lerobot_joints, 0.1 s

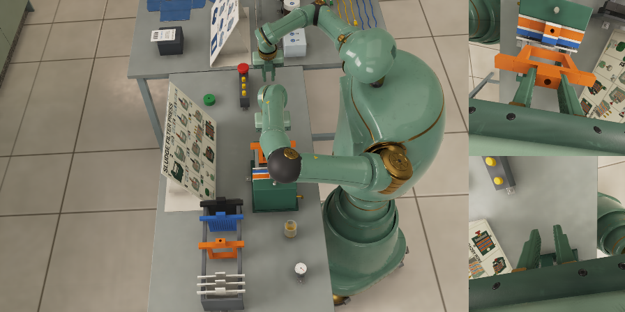R joints 50 72 -35 128 135 -134 9, 358 -345 240, -1 -1 -100, -100 0 1, 20. L joints 119 12 -101 109 136 -92 30, 366 -6 292, 1 0 -100, 100 -1 1, 32. Torso joints 341. Base. Camera 423 969 1584, 5 -58 -81, -100 2 -7
{"right_j1.pos": 49.8, "right_j2.pos": 72.4, "right_j3.pos": -35.4, "right_j4.pos": 128.3, "right_j5.pos": 135.0, "right_j6.pos": -133.8, "right_j7.pos": 8.7, "right_grip.pos": 19, "left_j1.pos": 119.3, "left_j2.pos": 11.9, "left_j3.pos": -101.4, "left_j4.pos": 109.3, "left_j5.pos": 136.2, "left_j6.pos": -92.0, "left_j7.pos": 29.7, "left_grip.pos": 29, "t1.pos": 341.0, "forward.pos": 0.0, "left.pos": 0.0, "turn_left.pos": 0.0}

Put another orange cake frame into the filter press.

{"right_j1.pos": 49.9, "right_j2.pos": 72.3, "right_j3.pos": -35.5, "right_j4.pos": 128.3, "right_j5.pos": 135.0, "right_j6.pos": -133.9, "right_j7.pos": 8.8, "right_grip.pos": 19, "left_j1.pos": 114.5, "left_j2.pos": 11.2, "left_j3.pos": -103.8, "left_j4.pos": 110.3, "left_j5.pos": 129.1, "left_j6.pos": -88.8, "left_j7.pos": 30.2, "left_grip.pos": 0, "t1.pos": 340.9, "forward.pos": -0.1, "left.pos": 0.0, "turn_left.pos": 0.0}
